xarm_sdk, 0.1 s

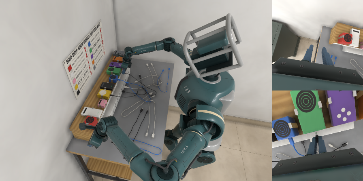R 581 -384 141, 24 -1 -97, -3 -100 0, 8. L 534 323 279, 52 0 -86, 0 -100 0, 30. Base. Camera 218 692 1060, 17 -69 -71, -97 -23 -1
right.set_servo_cartesian([581.0, -384.1, 140.5, 179.8, -13.8, -1.9])
right.set_gripper_position(65)
left.set_servo_cartesian([534.0, 322.8, 278.9, -180.0, -31.2, 0.1])
left.set_gripper_position(232)
base.move(0.0, 0.0, 0.0)

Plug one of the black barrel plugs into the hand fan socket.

right.set_servo_cartesian([586.2, -383.6, 140.5, 179.7, -13.9, -1.8])
right.set_gripper_position(0)
left.set_servo_cartesian([534.0, 322.8, 279.0, -180.0, -31.2, 0.1])
base.move(-0.1, 0.0, 0.0)
